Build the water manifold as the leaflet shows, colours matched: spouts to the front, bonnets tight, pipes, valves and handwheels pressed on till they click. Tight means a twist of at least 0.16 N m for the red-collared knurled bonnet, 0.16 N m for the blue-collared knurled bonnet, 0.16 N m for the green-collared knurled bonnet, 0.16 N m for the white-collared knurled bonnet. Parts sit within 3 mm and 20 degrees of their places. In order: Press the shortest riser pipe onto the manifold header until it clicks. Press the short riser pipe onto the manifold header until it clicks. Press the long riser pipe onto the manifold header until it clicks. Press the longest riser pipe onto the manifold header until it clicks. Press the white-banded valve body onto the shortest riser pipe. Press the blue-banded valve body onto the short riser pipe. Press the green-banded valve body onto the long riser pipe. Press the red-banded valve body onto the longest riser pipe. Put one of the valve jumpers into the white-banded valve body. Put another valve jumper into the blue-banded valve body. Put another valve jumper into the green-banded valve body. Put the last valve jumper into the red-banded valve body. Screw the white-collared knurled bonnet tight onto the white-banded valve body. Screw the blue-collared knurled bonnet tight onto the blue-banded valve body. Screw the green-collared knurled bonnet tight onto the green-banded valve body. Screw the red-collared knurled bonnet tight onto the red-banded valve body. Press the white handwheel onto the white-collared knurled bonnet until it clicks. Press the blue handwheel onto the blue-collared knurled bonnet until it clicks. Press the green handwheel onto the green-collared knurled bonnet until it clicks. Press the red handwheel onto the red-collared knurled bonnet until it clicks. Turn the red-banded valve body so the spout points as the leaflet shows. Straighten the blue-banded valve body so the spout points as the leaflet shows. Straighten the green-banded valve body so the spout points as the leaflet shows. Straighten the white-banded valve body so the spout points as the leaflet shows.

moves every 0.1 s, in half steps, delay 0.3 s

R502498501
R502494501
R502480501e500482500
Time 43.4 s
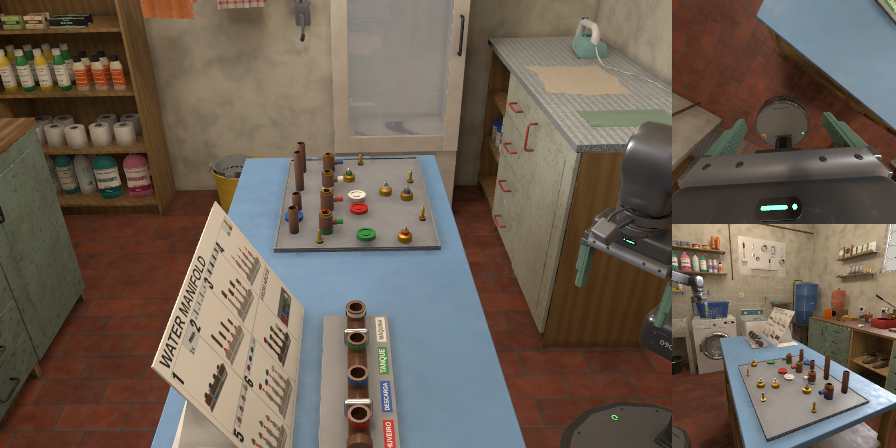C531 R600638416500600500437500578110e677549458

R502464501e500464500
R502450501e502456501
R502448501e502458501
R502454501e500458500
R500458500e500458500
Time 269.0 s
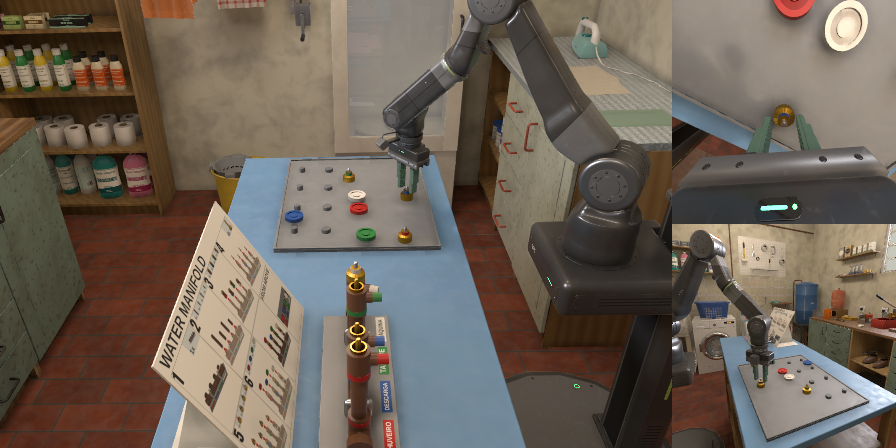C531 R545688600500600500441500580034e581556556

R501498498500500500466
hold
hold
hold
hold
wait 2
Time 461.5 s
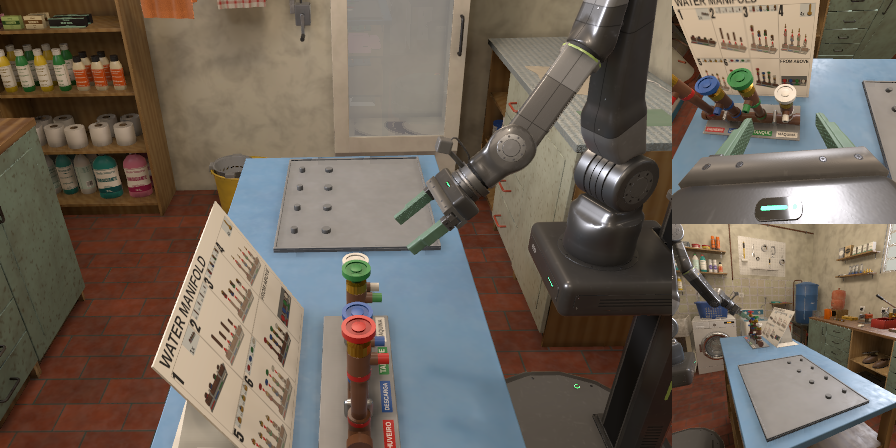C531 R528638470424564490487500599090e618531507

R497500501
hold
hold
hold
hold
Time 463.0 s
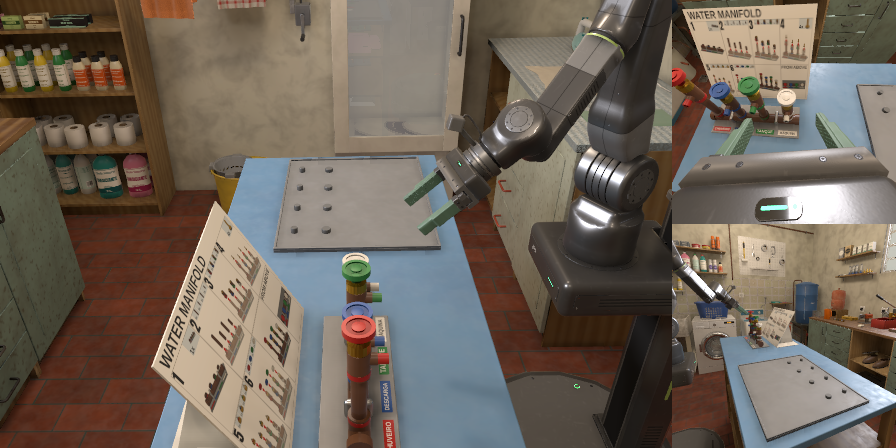C531 R531630470424564490487500599090e630530511

done
